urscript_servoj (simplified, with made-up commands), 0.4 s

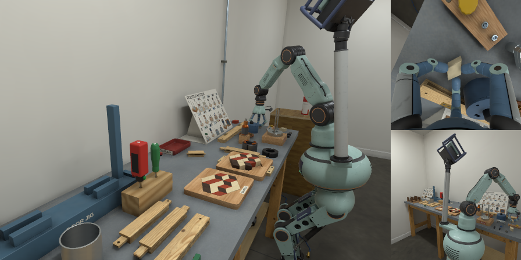R joints 39 27 104 9 42 -142, 360 -306 19, -1 0 -100, -13 99 0, 26, tips 0 -24 132, 16 10 133, -17 10 133. Torso joints 233. Base. Camera 60 1434 487, 39 -87 -29, -91 -42 2
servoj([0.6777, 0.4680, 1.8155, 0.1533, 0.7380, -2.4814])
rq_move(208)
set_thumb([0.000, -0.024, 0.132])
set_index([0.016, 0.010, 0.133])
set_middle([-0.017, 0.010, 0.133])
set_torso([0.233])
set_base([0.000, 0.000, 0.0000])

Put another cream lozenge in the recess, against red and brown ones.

servoj([0.6812, 0.4138, 1.8102, 0.1448, 0.7969, -2.4726])
rq_move(235)
set_thumb([0.000, -0.020, 0.131])
set_index([0.014, 0.007, 0.131])
set_middle([-0.013, 0.007, 0.131])
